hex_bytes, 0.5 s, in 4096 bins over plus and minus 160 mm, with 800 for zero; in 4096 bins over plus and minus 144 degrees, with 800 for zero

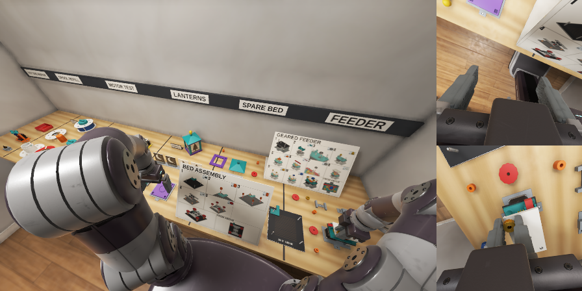R 510 683 191, 0 100 0, 43 0 90, 18. L -245 514 303, -1 100 1, 100 1 -9, 94. Base. Camera 1586, 0 69 73, 100 0 0

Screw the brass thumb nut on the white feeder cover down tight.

7FE7FB8017FC800B7AFEE800800800800800800000800800800
